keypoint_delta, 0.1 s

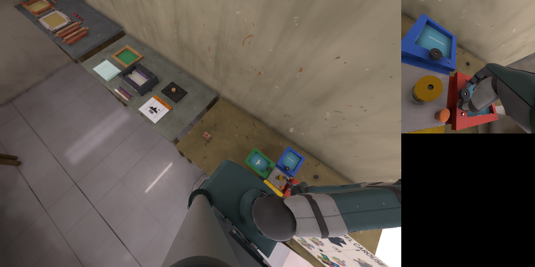R 586 912 -13, 2 100 -8, 96 0 26, 23, tips 15 20 124, 15 73 125, 6 44 74. Base. Camera 1854, 0 93 36, 100 0 0

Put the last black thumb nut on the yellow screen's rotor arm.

R501486500495501499504501501t500497500i500504500m500500500 B500500500
